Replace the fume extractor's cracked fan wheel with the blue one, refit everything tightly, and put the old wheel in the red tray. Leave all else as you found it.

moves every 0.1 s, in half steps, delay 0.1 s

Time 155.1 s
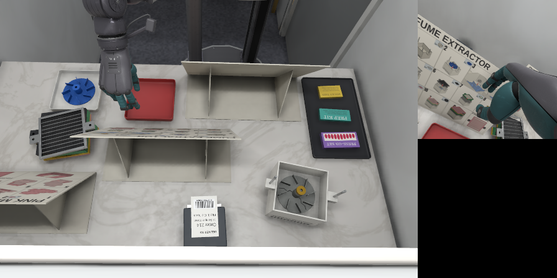C567 R460658347510599504493505400035t515522622i523572623m506572622r491531578l482532570e467612393

R576530506500506500500
R558524504498506500500i500501500
R532514503
R512506500
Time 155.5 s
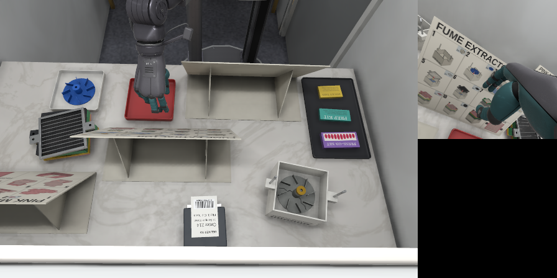C567 R477664349510599503487504401040t515520622i524575623m506575623r491532578l482532570e483617397

hold
hold
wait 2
R498500498
hold
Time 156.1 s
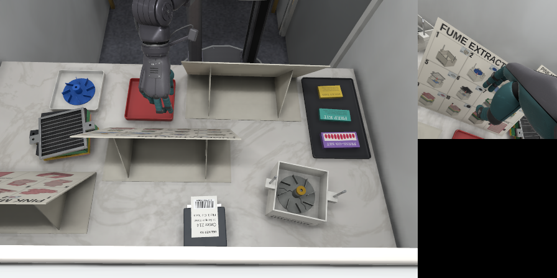C567 R479665349510599503487504401040t515520622i524575623m506575623r491532578l482532570e485618398

hold
hold
B500504500
B501516500
